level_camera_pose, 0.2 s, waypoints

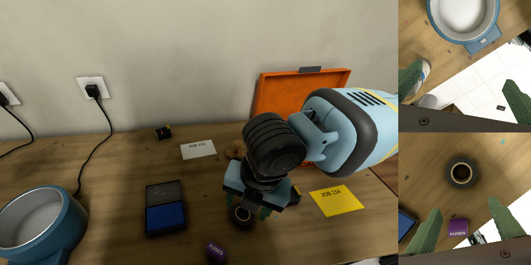R 105 397 178, 0 100 0, 91 0 -41, 63. L -409 261 83, -1 100 0, 76 0 -65, 110. Base. Head -9 43. Camera 1313, 0 68 73, 100 0 0
R526599294500600500591500459063 L398565271499600500576500435110 B500500500 E500500

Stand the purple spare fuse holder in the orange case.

R519600287500600499588500453063 L398565271500600500576500435110
